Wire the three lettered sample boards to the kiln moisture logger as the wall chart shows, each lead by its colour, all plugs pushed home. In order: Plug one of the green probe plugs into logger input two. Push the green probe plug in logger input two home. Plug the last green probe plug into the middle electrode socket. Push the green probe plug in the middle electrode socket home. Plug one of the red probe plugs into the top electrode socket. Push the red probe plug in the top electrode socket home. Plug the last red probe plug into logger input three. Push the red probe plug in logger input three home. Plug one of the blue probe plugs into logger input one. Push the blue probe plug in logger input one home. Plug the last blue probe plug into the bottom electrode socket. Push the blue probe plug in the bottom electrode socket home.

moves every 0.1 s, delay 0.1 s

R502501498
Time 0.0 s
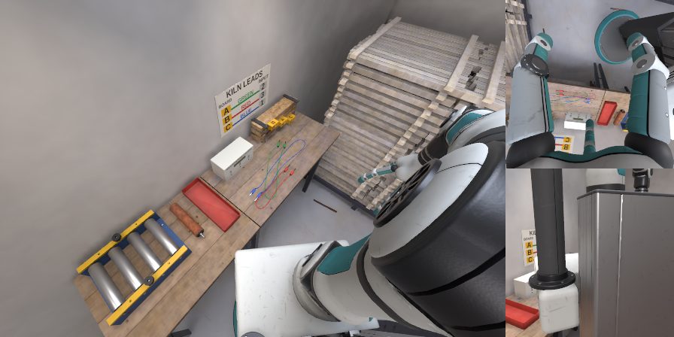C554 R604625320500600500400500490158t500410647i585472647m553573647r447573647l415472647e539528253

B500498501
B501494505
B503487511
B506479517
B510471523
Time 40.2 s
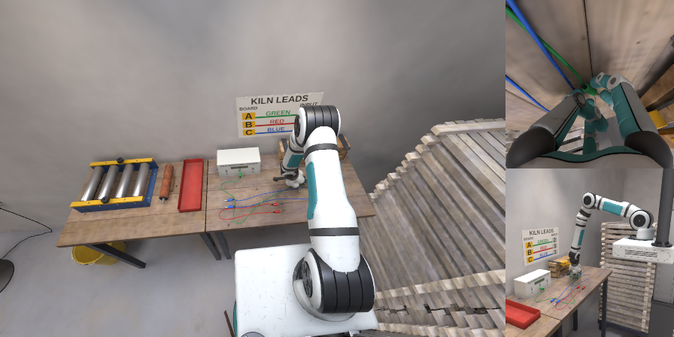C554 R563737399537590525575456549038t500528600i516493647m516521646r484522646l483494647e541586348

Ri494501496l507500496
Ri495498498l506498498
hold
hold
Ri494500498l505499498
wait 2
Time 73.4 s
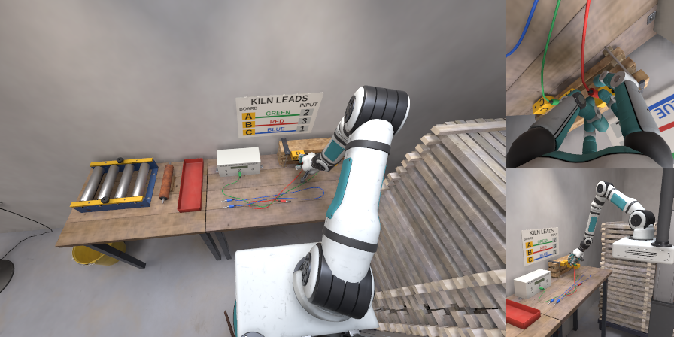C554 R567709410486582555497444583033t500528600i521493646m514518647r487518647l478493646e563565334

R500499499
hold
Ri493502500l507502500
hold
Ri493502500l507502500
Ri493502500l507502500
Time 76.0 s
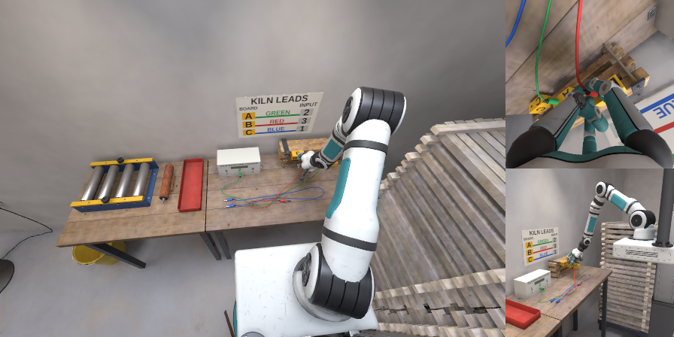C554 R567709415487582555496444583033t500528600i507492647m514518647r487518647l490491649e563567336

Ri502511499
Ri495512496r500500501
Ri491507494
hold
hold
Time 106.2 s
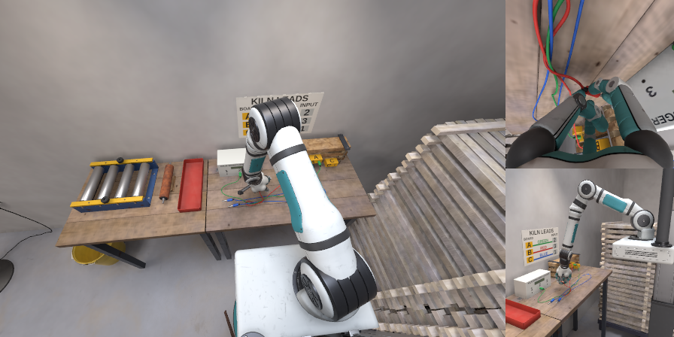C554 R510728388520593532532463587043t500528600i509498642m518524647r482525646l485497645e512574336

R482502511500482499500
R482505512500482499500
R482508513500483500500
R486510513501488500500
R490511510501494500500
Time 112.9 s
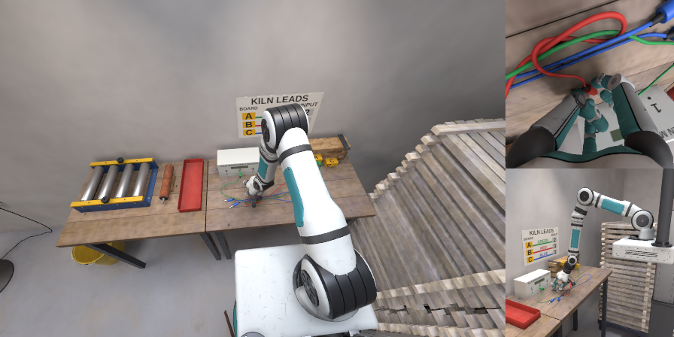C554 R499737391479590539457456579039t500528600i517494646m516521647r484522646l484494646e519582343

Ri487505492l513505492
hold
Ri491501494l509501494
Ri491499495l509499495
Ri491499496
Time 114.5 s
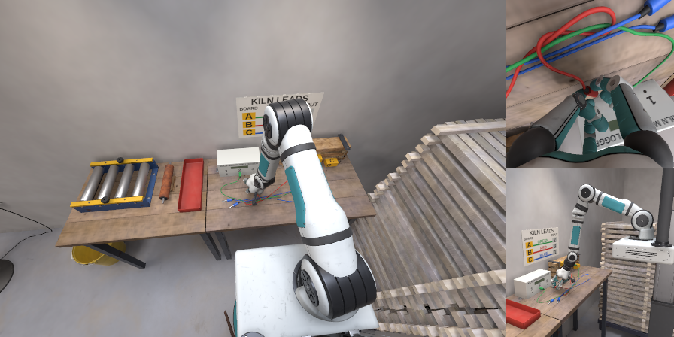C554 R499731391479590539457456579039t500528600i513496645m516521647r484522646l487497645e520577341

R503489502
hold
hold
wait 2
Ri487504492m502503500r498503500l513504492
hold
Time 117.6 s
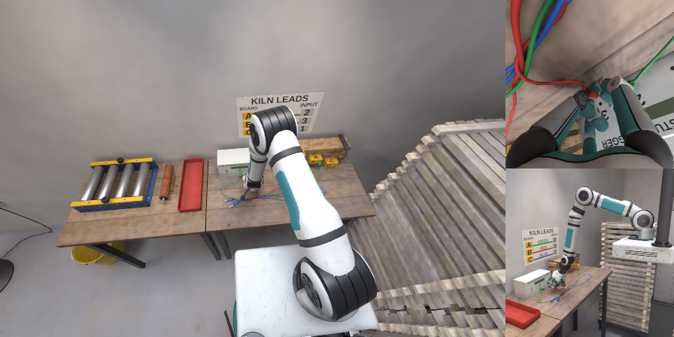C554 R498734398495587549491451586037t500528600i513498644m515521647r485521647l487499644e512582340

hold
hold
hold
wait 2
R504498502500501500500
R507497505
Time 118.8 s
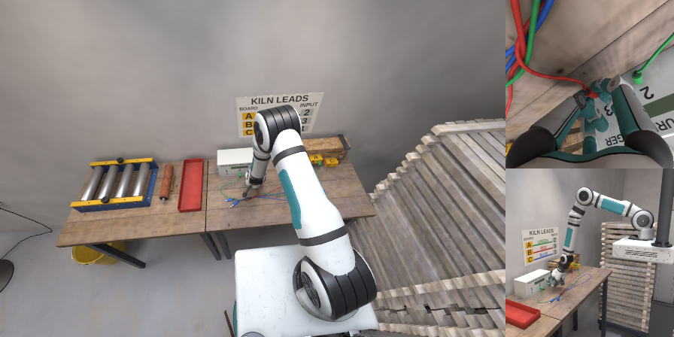C554 R501734403496587549493451587033t500528600i513498644m513519647r487518647l487499644e515582341

R499498509500500500500
R499497512
R499497513
R501499506
hold
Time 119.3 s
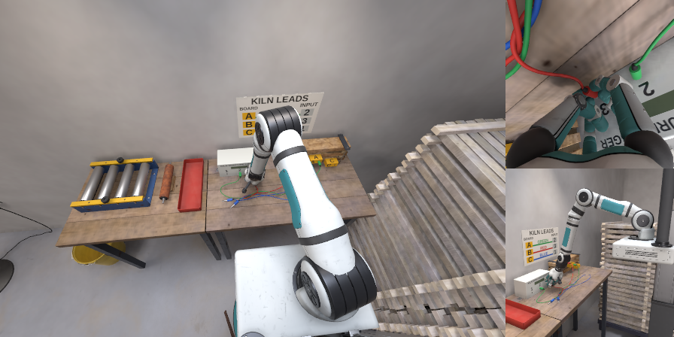C554 R500733408496587549493451587033t500528600i512495644m513518647r487518646l487496644e516583342

R501498502
hold
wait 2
Ri506498500l494498500
Rm499499499
Ri507498500l493498500
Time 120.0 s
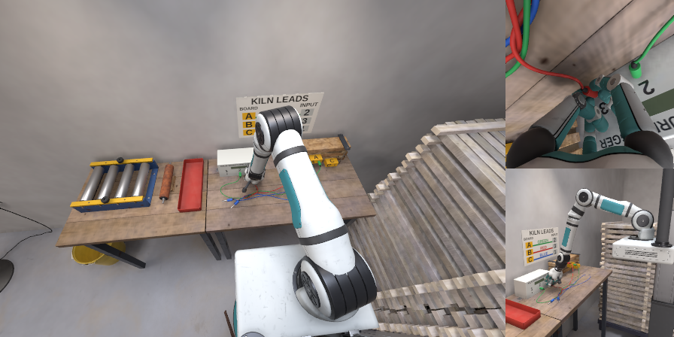C554 R500733408496587549493451587033t500528600i514494643m513518647r487518646l485495644e516584342

Ri507498499l493498499
Ri506498499l494498499
Ri503499500m500502501l497499500
Rm501503501
Rm501503501
Rm501504502
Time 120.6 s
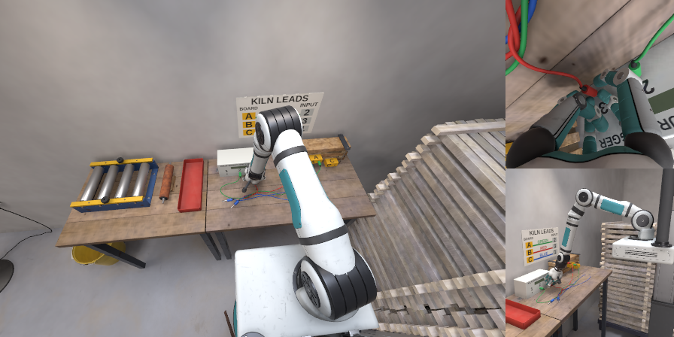C554 R500733408496587549493451587033t500528600i522492643m513518646r487518646l477493643e516584342

Rm501503502
hold
Rm501502501
R501499498m501501500
R502499493503499500500m501500499
R502499487506499500500m500499498
R502499485507499501500i499501501m499499499l501500501
R502499487506498501500i499501502l501500502
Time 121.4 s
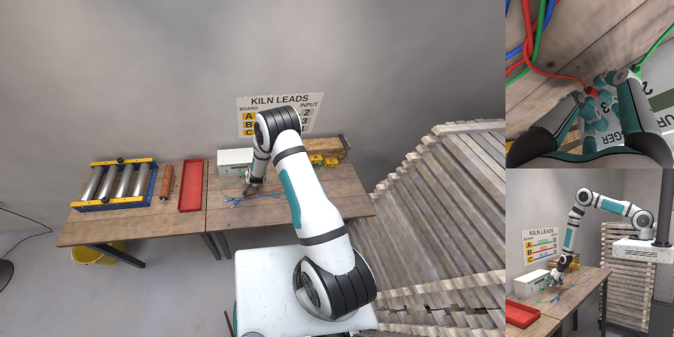C554 R501733405495584554492446584033t500528600i522492643m514519646r487518646l477493644e515583341

R502500492i498501502l502500502
Ri499501502l501500502
R501499499
hold
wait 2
Ri493502500l506502500
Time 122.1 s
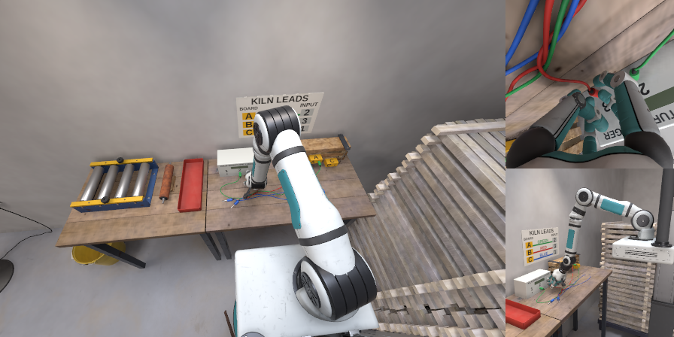C554 R501733403494582557491443582033t500528600i521493646m513518646r487518646l478493647e515583341

hold
Ri493502500l506502500
Ri493502500l506502500
Ri493502499l506502499
Ri493502499l506502499
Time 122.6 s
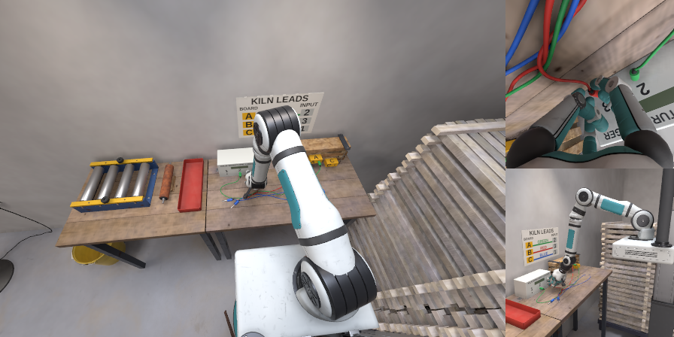C554 R501733403494582557491443582033t500528600i513496647m513518646r487518646l486495647e515583341

Ri496502500l506502499
Ri497501500
Rl506502499
Rl506503499
Rl506503499
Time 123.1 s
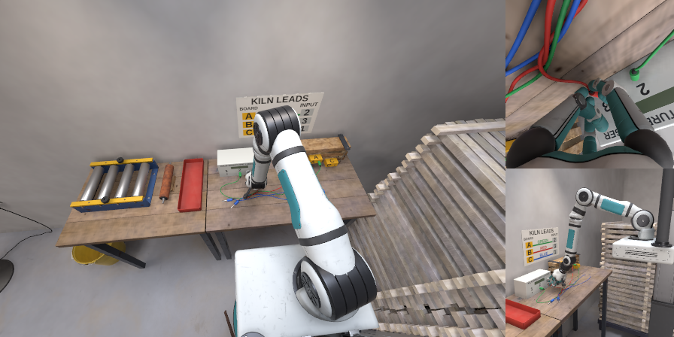C554 R501733403494582557491443582033t500528600i510496648m513518646r487518646l491497647e514583341

Rl507504497
Rl508504495
Rl506504495
Rl503503497
R500499502l501502498
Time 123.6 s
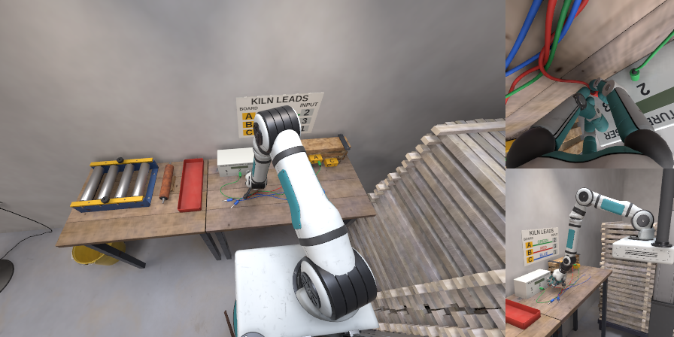C554 R501733402494582557491443582033t500528600i511497648m513518646r487518646l493498647e514583341

R500499505l500501498
R500498507l500501498
R500498507l501501498
R500498507l503501499
R500498506i495504497l505501499
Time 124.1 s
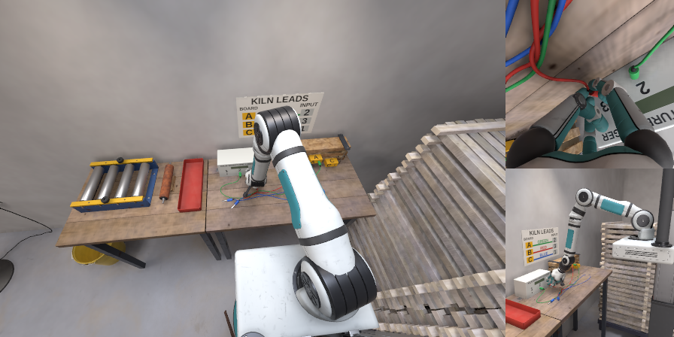C554 R501733405494582557491443582033t500528600i510495648m513518646r487518646l491497646e515583342

R500497508i493506495l506503499
R500497510i491509493
R499498511i490512492l505507498
R499499513i490514491l505511497
R499499513i490514492l506513496
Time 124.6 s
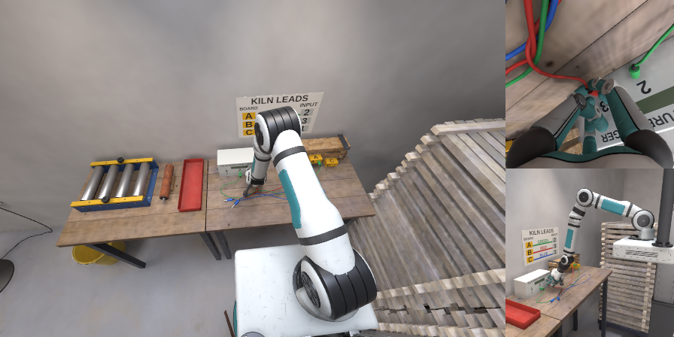C554 R501733407494583556491444582033t500528600i510494647m513518646r487518646l492494648e515584343

hold
hold
R499498507
R499498502
R500499497
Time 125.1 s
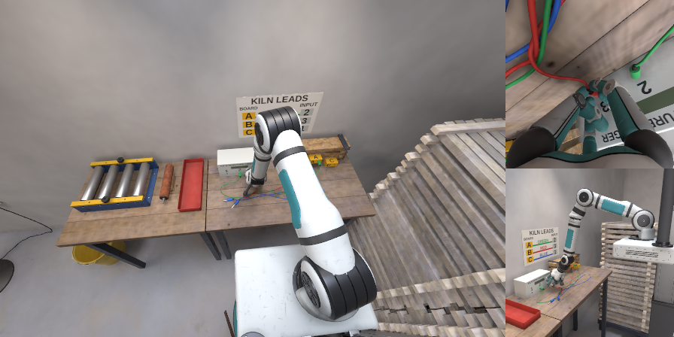C554 R501733407494583556491444582033t500528600i510499647m513518646r487518646l492498648e515584343

R501498493
R501497495i495493500l499493500
Ri495490501l497487501
Ri495490501l497487501
Ri494490499l499489499
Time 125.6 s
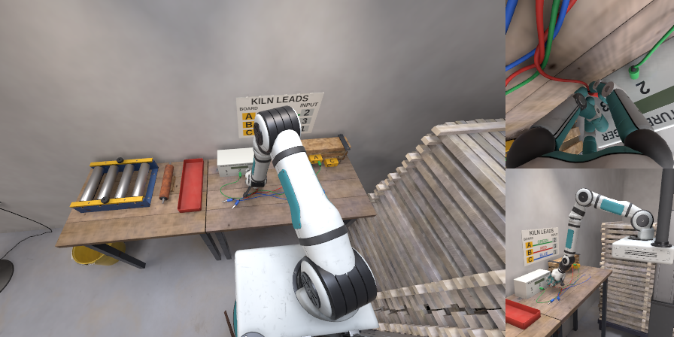C554 R501733404494582557491443581033t500528600i509498648m513519646r487518646l489494649e515583341

Ri494492497l503501498
Ri496492498l504507498
Ri505492500l491505500
R502500496l492504500
Ri506496500l491504500
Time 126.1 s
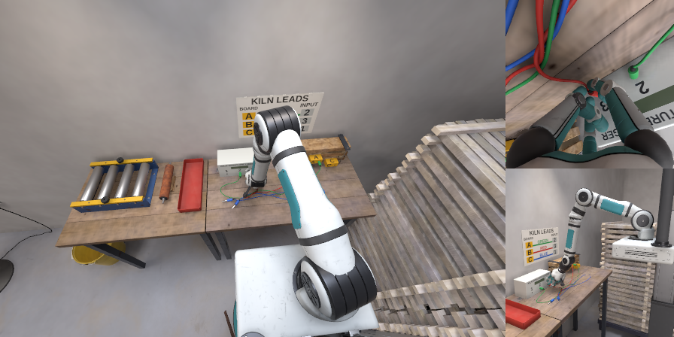C554 R501732404494582557491443581033t500528600i510492648m513519646r487518646l487494647e515583341

Ri507501500l493500500
Ri506503500l497498499
Ri505503499
Rl501499500
hold
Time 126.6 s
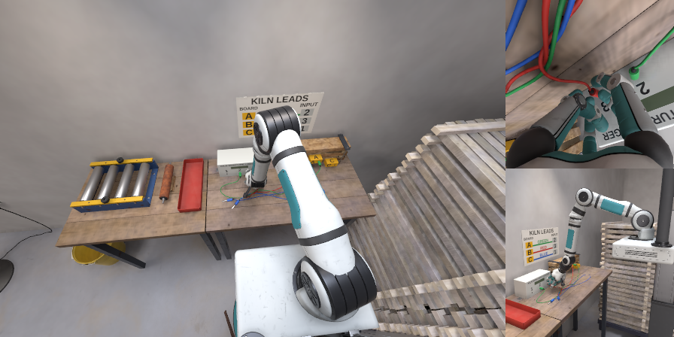C554 R501733404494582557491443582033t500528600i518493647m513519646r487518646l480494646e515583341

hold
hold
R501499500
hold
R501500500
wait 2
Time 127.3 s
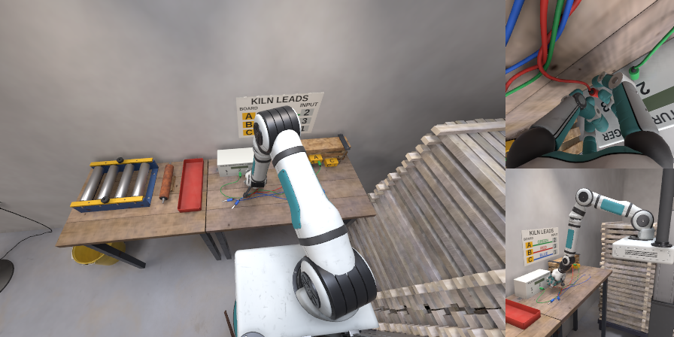C554 R501733404494582557491443582033t500528600i519493647m513519646r487518646l481494647e515583342

hold
Ri494503500l507502500
hold
Ri494502500l507502500
Ri493502499l507502499
Ri493502499l506502499
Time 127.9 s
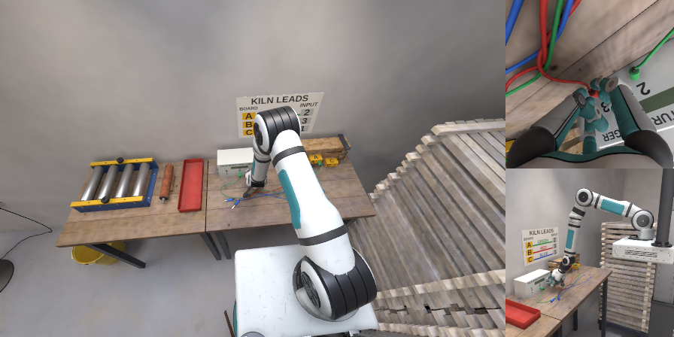C554 R501733404494582557491443582033t500528600i513496647m513519646r487518646l487496647e515584342

hold
Rl504501499
Ri498501499l505501499
Ri498501499l507502498
Rl508502497
Rl509502496
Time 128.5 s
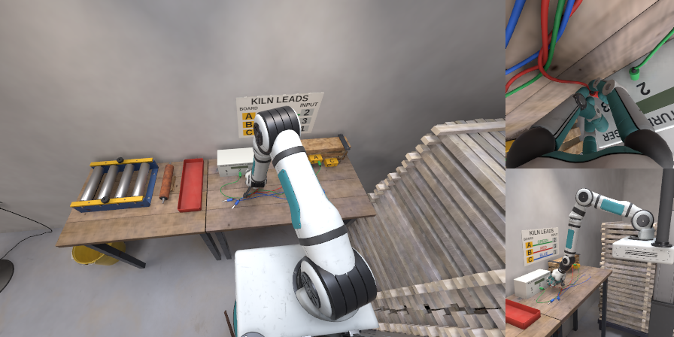C554 R501733404494582557491443582033t500528600i511496648m513519646r487518646l492497648e515583342

Rl508502495
Rl505501496
R500499503l501501498
R500498505l500501498
R500497507l500502498
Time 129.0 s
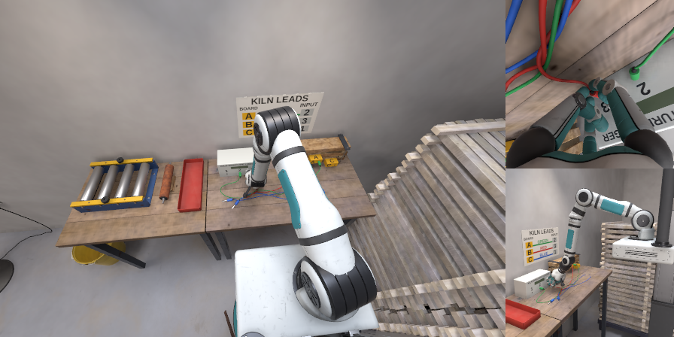C554 R501733405494582557491443582033t500528600i511496648m513519646r487518646l492496647e515584342

R500497508l501504498
R500497507i496502499l503505498
R500497507i494504498l505506498
R500498509i492507496l505508498
R500500509i491510494l504509498
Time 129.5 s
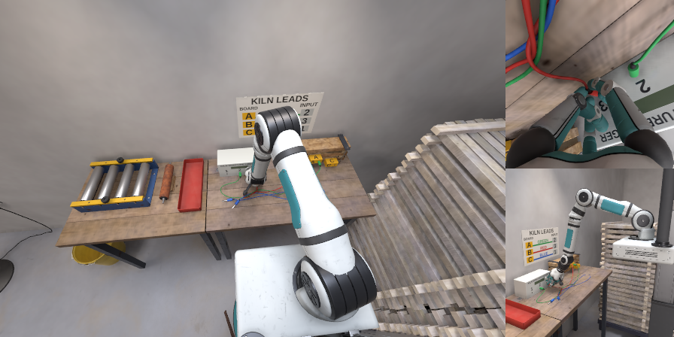C554 R500732408494582556491443582033t500528600i509494648m513519646r487518646l491495647e515584342

R500500508i490512492l505511498
Ri490512492l506511496
Rl507510495
hold
R499498506
R500497501
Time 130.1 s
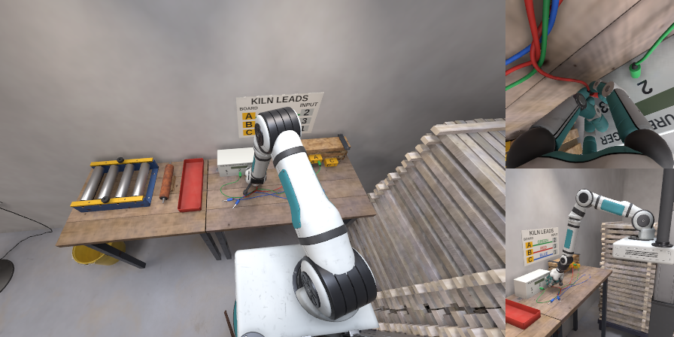C554 R500733408494583556491444582033t500528600i509499648m513519646r487518646l491499648e515585343

R501497497
R501498497
Ri496493499l502492499
Ri495490498l500488500
Ri495490497l499488500
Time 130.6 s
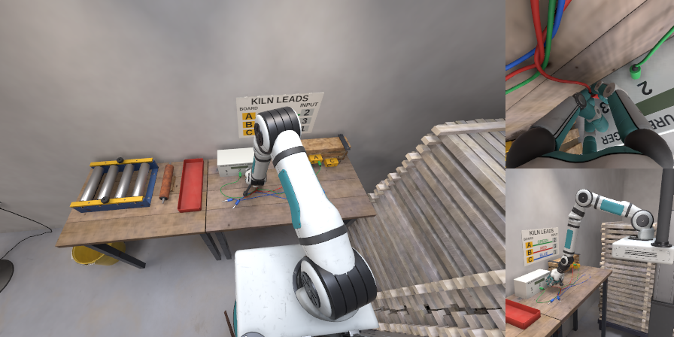C554 R501733407494582557491443582033t500528600i510502647m513519646r487518646l491501647e515584342

Ri505492500m503503500r498503500l495492500
Ri506496500l493500500
Ri508500501l493504501
Rm501501500l496505500
Ri503502500
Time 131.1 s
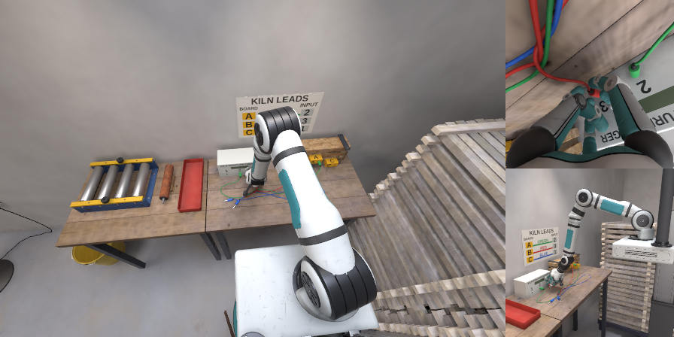C554 R501733407494582557491443582037t500528600i514492647m515521646r485520646l485492648e515584342

Rl499501499
hold
hold
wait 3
R501492492
R502486485500499500500
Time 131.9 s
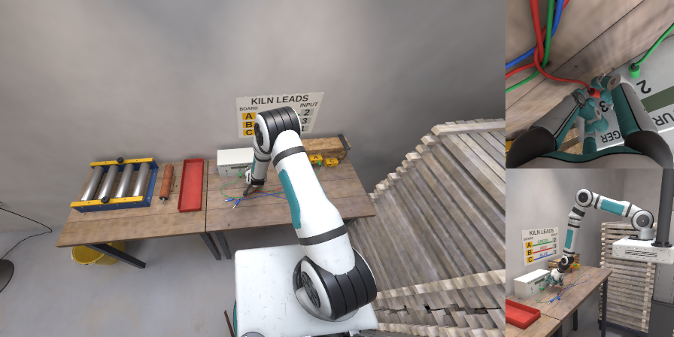C554 R501733406494582557491443582038t500528600i517494647m516521646r485521646l483495647e515584342

R501484482500495500500
R500486482499490499500
R499490485499485498500
R498493488499482498500
R498494489499482499500
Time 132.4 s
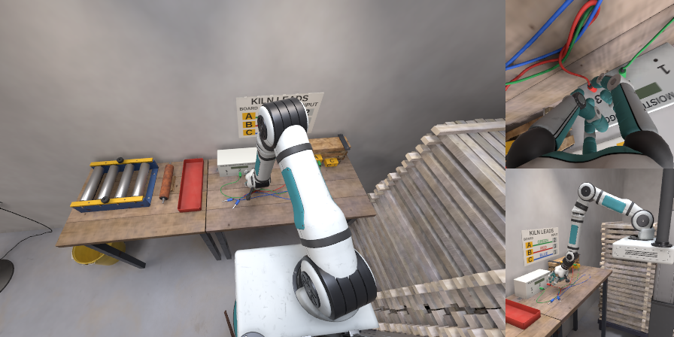C554 R500726398486583554475444579038t500528600i517494647m516521646r485521646l483495647e517576339

R498495489499482499500
R497496491500482499500
R497496491500482499500
R496497491500481499500
R496497492501481500500
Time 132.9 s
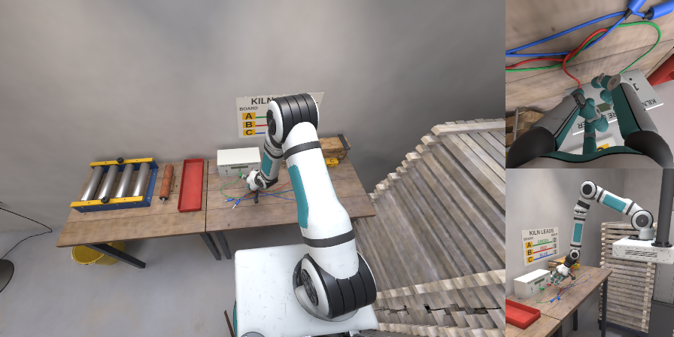C554 R497724393471584546449446566038t500528600i517494647m516521646r485521646l483495647e522573339

R497498493501482500500
R497498493501482500500
R496498493501481500500
R496498492501481500500
R496499492501482501500
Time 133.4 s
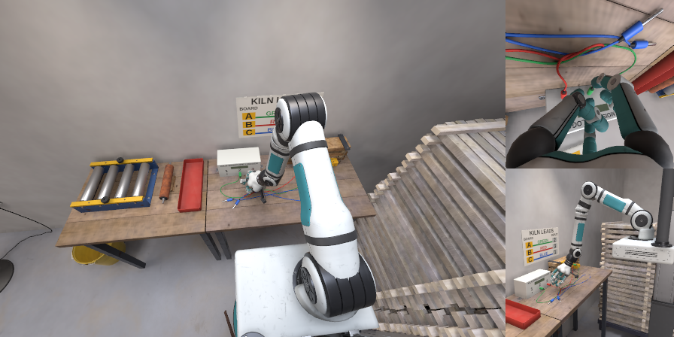C554 R494723389457583535429445543038t500528600i517494647m516521646r485521646l483495647e527573340

R496499493501482501500
R496499494501482501500
R496499494502482501500
R496499494502482501500
R496498494501481501500
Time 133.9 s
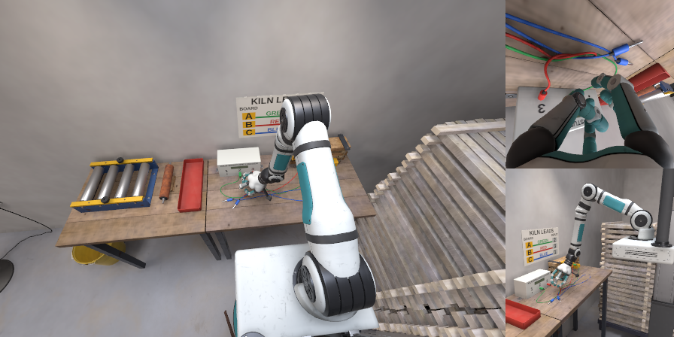C554 R491723385447582521419443515038t500528600i517494647m516521646r485521646l483495647e530574341

R497499494501481500500
R496499494501482500500
R496499495501482500500
R496499495501482500500
R496499495501482500500
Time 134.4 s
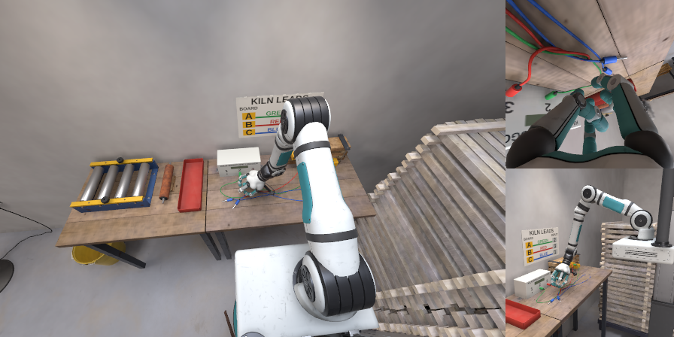C554 R488723382442582503419443485038t500528600i517494647m516521646r485521646l483495647e531577343

R496499494501482500500
R496499494501481499500
R496499495500481498500
R495498495500482497500
R495499495501482497500
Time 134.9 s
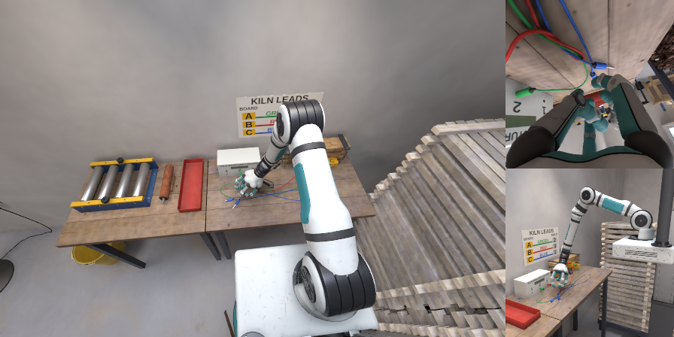C554 R486723379447583484428445458038t500528600i517494647m516521646r485521646l483495647e528580344

R496499495501482497500
R496499494500482497500
R495498494500483496500
R495498495501483495500
R495499494501482495500
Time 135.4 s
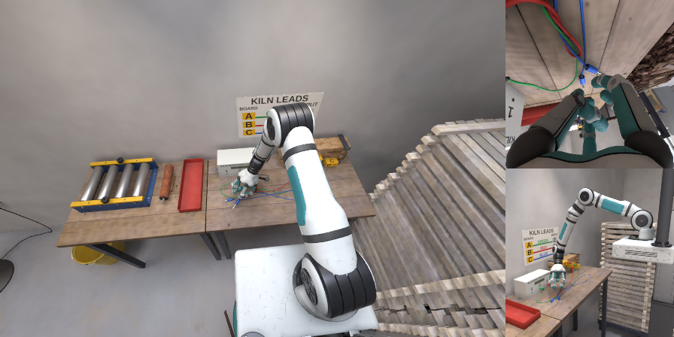C554 R483723376461586469442450435038t500528600i517494647m516521646r485521646l483495647e523582343

R494499493500482495500
R494499494500483494500
R495499494501484494500
R497499495501490497500
hold
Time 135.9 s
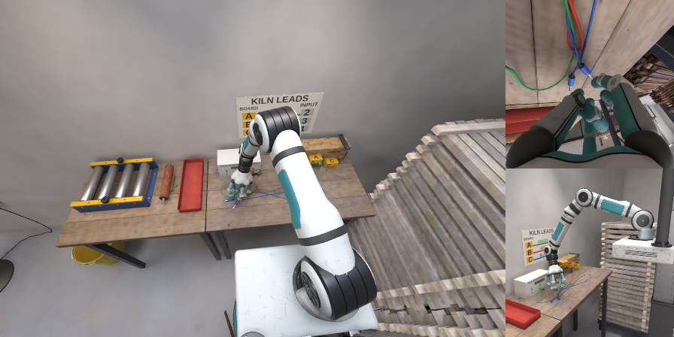C554 R481723372481590461461456419038t500528600i517494647m516521646r485521646l483495647e515584342

hold
R501499499500500500500
hold
hold
hold
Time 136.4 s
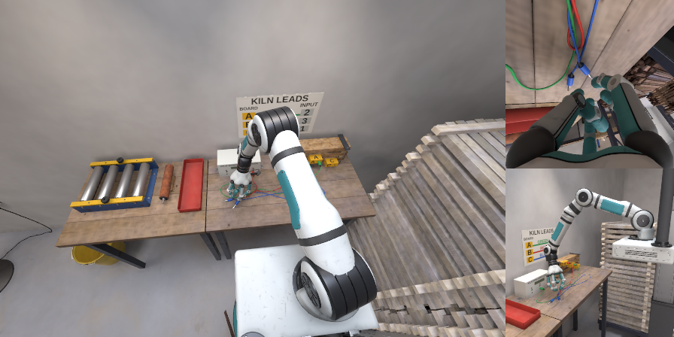C554 R480723372481590460462456419038t500528600i517494647m516521646r485521646l483495647e514584341

R499507496500503500500
R497517492500506500500
R497525491500508500500
R498527492500507500500
R499523496500504500500
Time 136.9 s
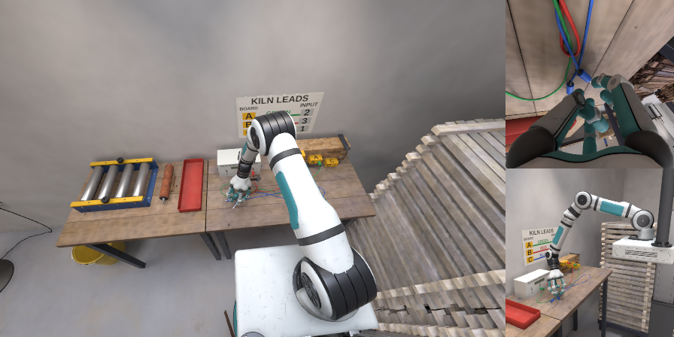C554 R479731370478590462454456423038t500528600i517494647m516521646r485521646l483495647e513588342

R501516499
R502508501
R504501504l500499500
R505500505i501497500l499497500
R504500505i501495500l498495500
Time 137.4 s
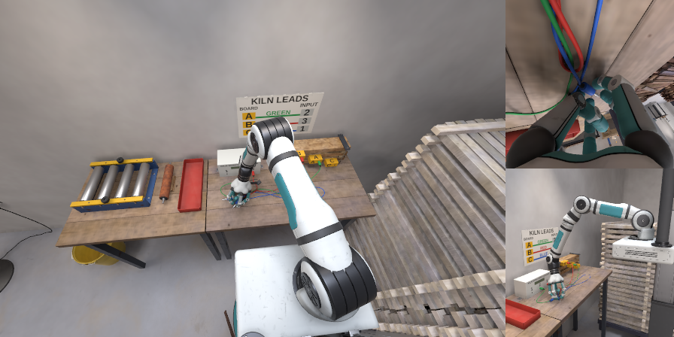C554 R479737371477590462453456424038t500528600i517496646m516521646r485521646l483496646e513594344

R503500503i502493500l498493501
Ri503492501l497492502
Ri504493502l496493503
Ri504495503l497494503
hold
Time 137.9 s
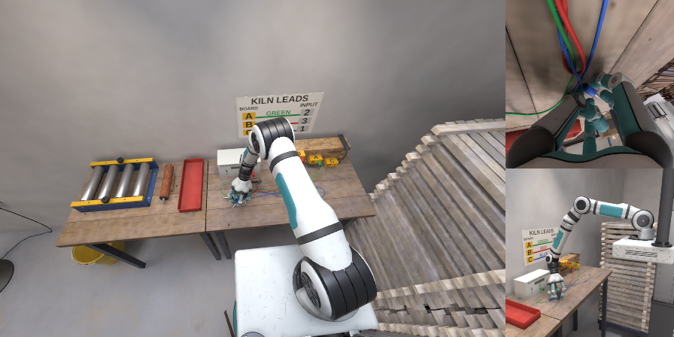C554 R480737372477590462453456424038t500528600i517492645m516521646r485521646l483494646e513594345

hold
hold
hold
R503501501500503500500
R503501503500505500500
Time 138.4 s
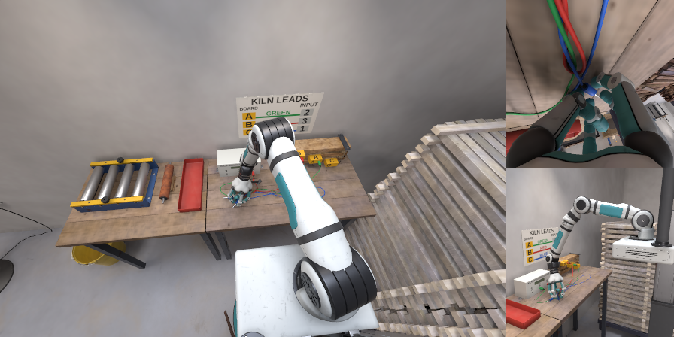C554 R480737372477590462452456424038t500528600i517493646m516521646r485521646l484494646e513594345

hold
R502501501
hold
hold
Ri494503500l506503500
Ri489505495l511505494
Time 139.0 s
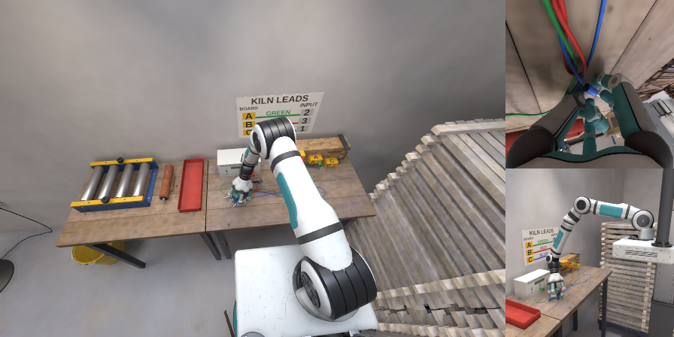C554 R480737373476590463449456426038t500528600i517493646m516521646r485521646l484494646e514594345

Ri490504495l511504494
Ri495500497l507500496
Ri496498499l506498498
hold
hold
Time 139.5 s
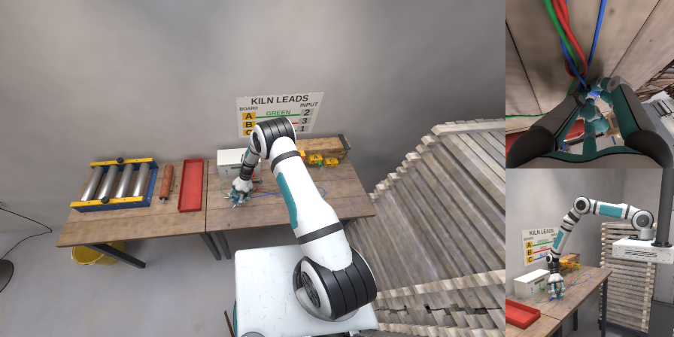C554 R480738373476590463449456426038t500528600i514496645m516521646r485521646l488497645e514595345

R501500499l506500497
hold
Ri496499499l505500497
hold
hold
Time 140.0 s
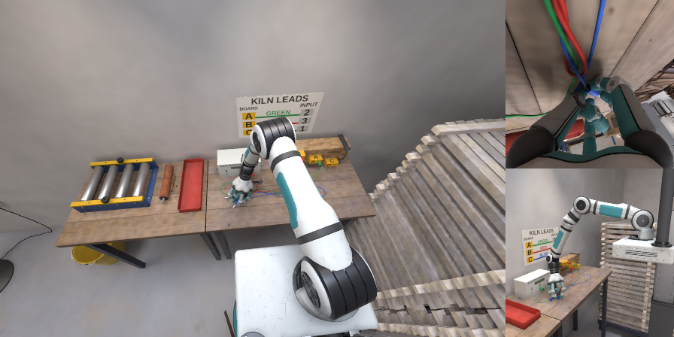C554 R480738373476590463449456426038t500528600i514496646m516521646r485521646l488497645e514595345

hold
hold
R501496499
R501491499
R500485500i495500498
